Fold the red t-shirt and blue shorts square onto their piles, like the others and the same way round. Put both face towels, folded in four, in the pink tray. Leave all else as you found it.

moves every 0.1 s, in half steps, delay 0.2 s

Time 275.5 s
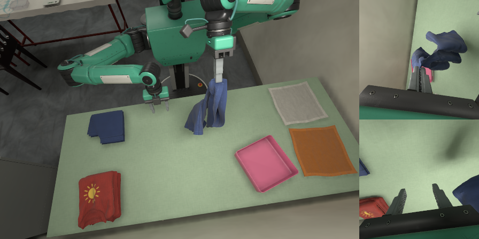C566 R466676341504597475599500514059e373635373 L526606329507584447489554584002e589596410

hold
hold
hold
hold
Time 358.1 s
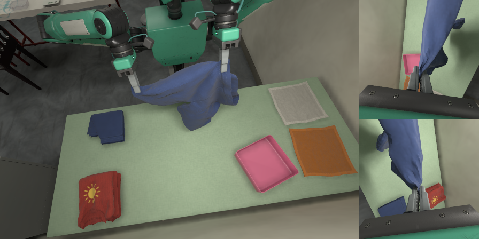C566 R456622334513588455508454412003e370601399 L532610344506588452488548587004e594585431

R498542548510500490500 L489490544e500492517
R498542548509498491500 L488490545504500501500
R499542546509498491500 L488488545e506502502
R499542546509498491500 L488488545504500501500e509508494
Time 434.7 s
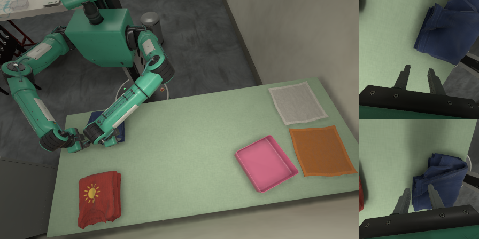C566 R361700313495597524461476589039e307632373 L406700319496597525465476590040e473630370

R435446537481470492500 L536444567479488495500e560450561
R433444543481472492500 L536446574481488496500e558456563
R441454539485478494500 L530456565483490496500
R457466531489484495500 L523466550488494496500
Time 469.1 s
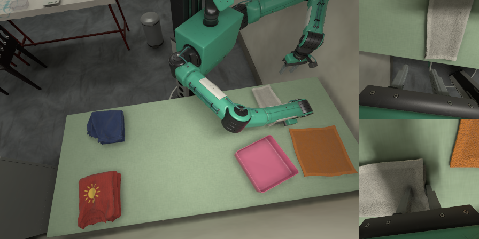C566 R635736350497599515520515403028e548658321 L646699410500600500401500487049e673635498

R496504509509500501500
R495504507510500502496
R496504509512500504500
R496504509510500502496
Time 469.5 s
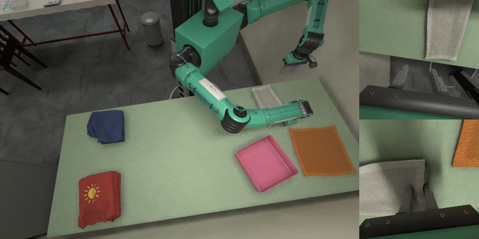C566 R635736351496598519520520404020e548659320 L646699410500600500401500487049e673635498

R495506511510498502500
R496504509508498503496
R495504511
R496504509503500500493
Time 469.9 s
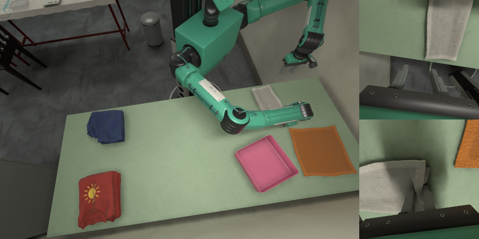C566 R635736351495596526520526406013e548661320 L646699410500600500401500487049e673635498

R495504507501500498494
hold
hold
R498504503
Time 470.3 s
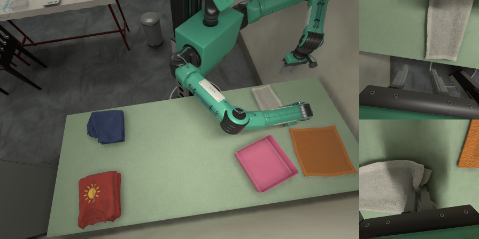C566 R635736352495596527520527406009e548662320 L646699410500600500401500487049e673635498

hold
hold
R498506503
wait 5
R496504502
hold
hold
R498506503
hold
hold
R498504503
hold
hold
R496506502
hold
hold
hold
hold
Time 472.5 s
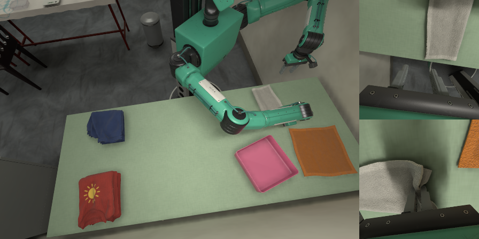C566 R635736352495596527520527406009e548662320 L646699410500600500401500487049e673635498

hold
R498504503
hold
R498506503
hold
hold
hold
hold
R496504502
hold
R498506503
hold
hold
hold
hold
hold
hold
R496504502
hold
R498506503
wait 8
R498504503
R498494503499500502500
R497484505497500500500
R498468506496500499500
R497452505494500498500
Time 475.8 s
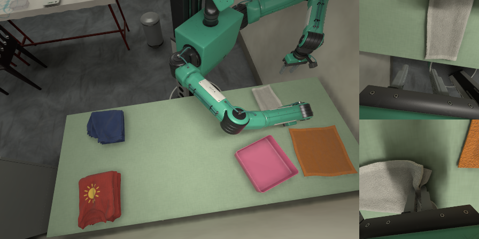C566 R635735352494596527520527406009e548662320 L646699410500600500401500487049e673635498

R495446507494500498500 L497498500
R495446507496500499500
R498448506496500499500
R497450508496500499500
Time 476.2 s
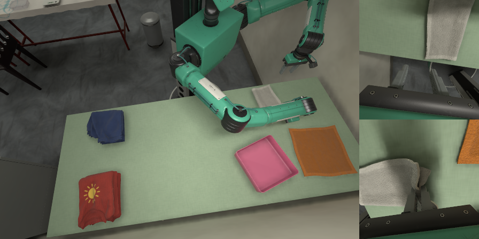C566 R634727354495597523520523405009e547656320 L646699410500600500401500487049e673635498

R496448509494500498500
R494448508494500498500
R494458505
R495470504497500500500
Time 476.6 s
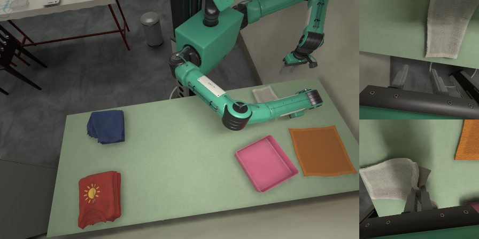C566 R634717355496598519520520404009e547649321 L646700410500600500401500487049e673635498

R496484502
hold
hold
hold
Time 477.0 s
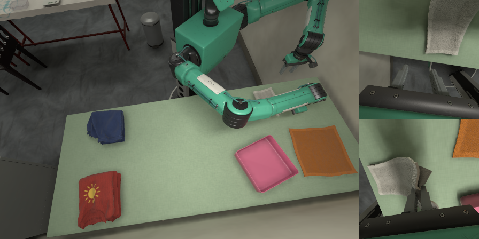C566 R634710356496598517520518404009e546645321 L646700410500600500401500487049e673635498

hold
R498486506498500499500
R498470510
R496452517497500498500
R495444518494500498500
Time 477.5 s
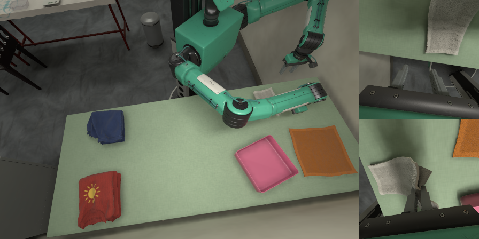C566 R634710356496598517520517404009e546645321 L646700410500600500401500487049e673635498

R493438517494498498500e501460513
R492436514494498498500e498458513
R490436510
R490438508496500499500
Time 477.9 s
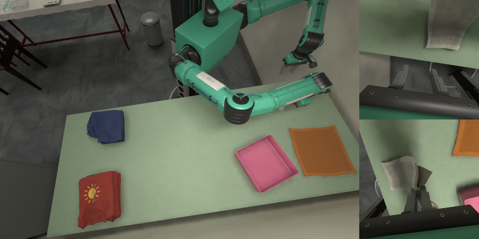C566 R633699360497599514520514403009e546638323 L646700410500600500401500487049e673635498

R490438503494500498500
R489438502494498498500
R487436498494498498500
R486432492494496498500
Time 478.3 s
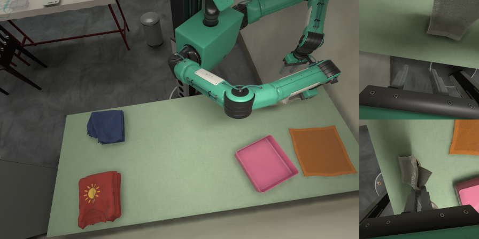C566 R632686362498600510521510403009e545630325 L646700410500600500401500487049e673635498

R484428489494496498500
R483430486496496499500
R481432482494496498500
R481438479494496498500
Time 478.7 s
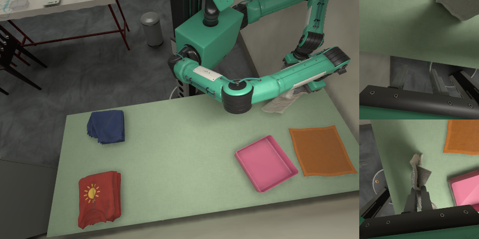C566 R629672360499600505523505403009e542623327 L646700410500600500401500487049e673635498

R477448477494496498500e479474502
R476458476
R473470472498496499500
R471476465498494499500
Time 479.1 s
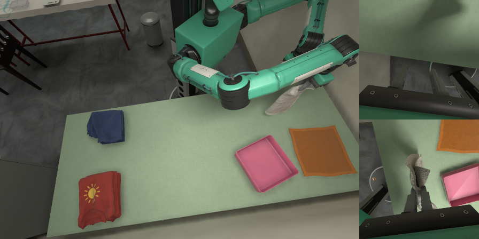C566 R626659356500600501526501404009e537617327 L646700410500600500401500487049e673635498

R467480457
R464482450500496500500
R463484445500494500500
R461486441500494500500
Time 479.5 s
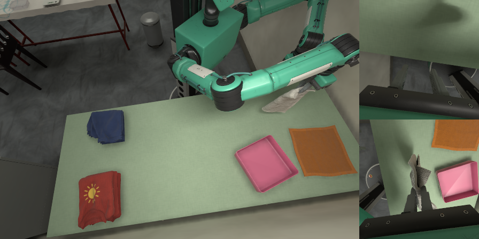C566 R620654349501600500529500404009e531615325 L646700410500600500401500487049e673635498

R461488441500494500500
R461492441499494502500
R464494443e467506484
R466496444500496500500e469506485
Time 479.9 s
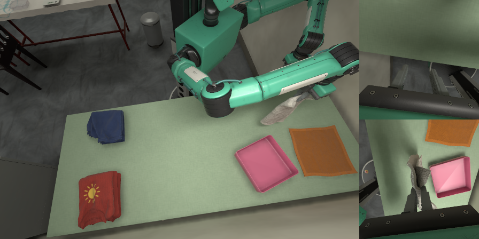C566 R613651337501600501533500406009e523617320 L646700410500600500401500487049e673635498

R467498445500496500500e469508485
R467500445500496500500
R470500445498496499500
R470500445498496499500
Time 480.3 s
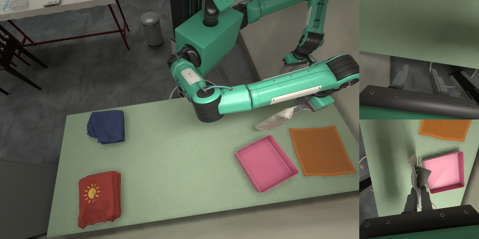C566 R606651325500600501536500407009e515618317 L646700410500600500401500487049e673635498

R470502445
R470504445500496500500
R471506443
R473506444500496500500
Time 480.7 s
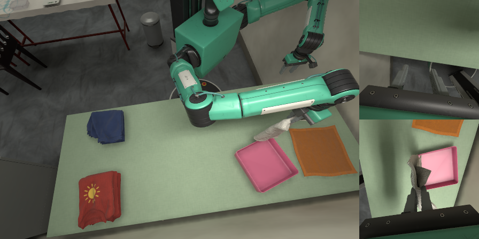C566 R600651313501600500538500407009e509621314 L646700410500600500401500487049e673635498

R478506455
R485504470
R491502484
hold
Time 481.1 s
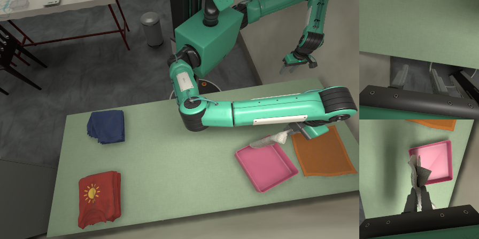C566 R595653301501600501540500408009e505624311 L646700410500600500401500487049e673635498

hold
hold
hold
hold
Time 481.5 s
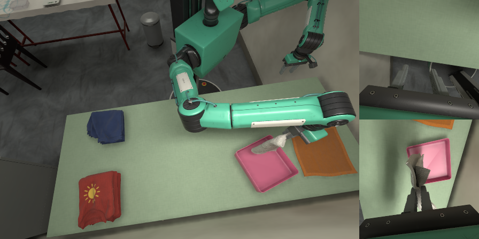C566 R594654299501600500540500408009e504624311 L646700410500600500401500487049e673635498

R499498504
hold
hold
hold
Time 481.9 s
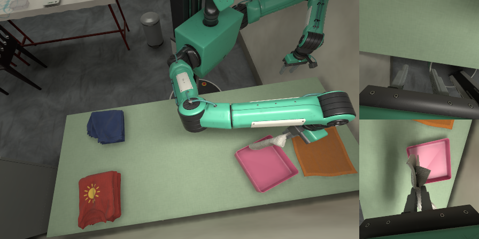C566 R594654299501600500540500408009e504624311 L646700410500600500401500487049e673635498

hold
hold
hold
hold
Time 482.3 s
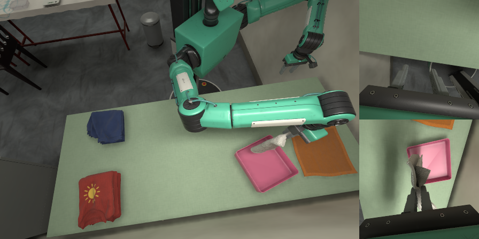C566 R594654300501600500540500408009e504624311 L646700410500600500401500487049e673635498

hold
hold
hold
hold
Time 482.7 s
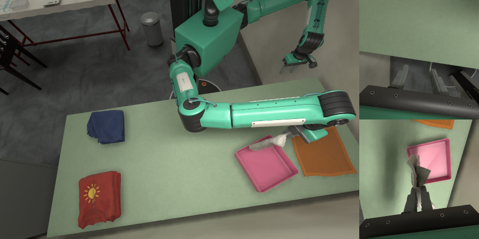C566 R594654300501600500540500408009e504624311 L646700410500600500401500487049e673635498

hold
hold
hold
hold
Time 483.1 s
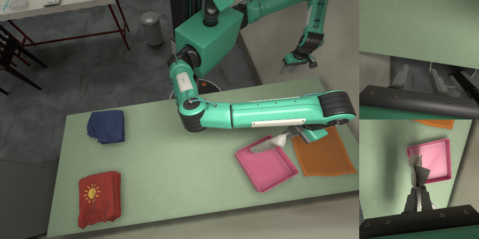C566 R594654300501600500540500408009e504624311 L646700410500600500401500487049e673635498

hold
hold
hold
hold
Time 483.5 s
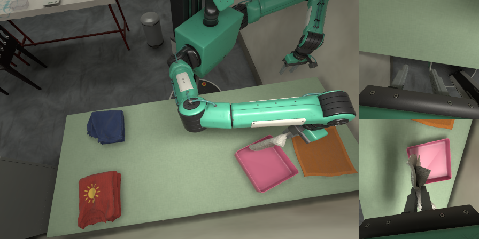C566 R594654300501600500540500408009e504624311 L646700410500600500401500487049e673635498

hold
hold
hold
hold
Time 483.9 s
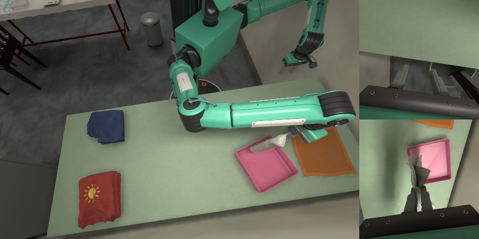C566 R594654300501600500540500408009e504624311 L646700410500600500401500487049e673635498

hold
hold
hold
hold
